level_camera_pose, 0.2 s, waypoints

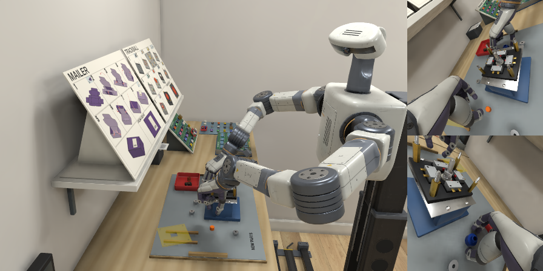R 68 698 1236, 0 100 0, -90 0 -43, 43, tips 15 18 125, 23 76 126, 6 76 125, -10 40 66, -22 39 60. L 47 636 973, 0 100 1, 69 0 -72, 13, tips 15 -27 124, 15 -67 125, 7 -43 74, -10 -40 66, -21 -39 60. Base. Camera 1579, 1 36 93, 100 -2 0
R517674559500600500410500457043t500500500i500500500m500500500r500500500l500500500 L512659493500600501569500428013t500500500i500500500m500500500r500500500l500500500 B500500500

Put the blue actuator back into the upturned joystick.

Ri500499500l500500499 L512661493500600500571500430013l501500499
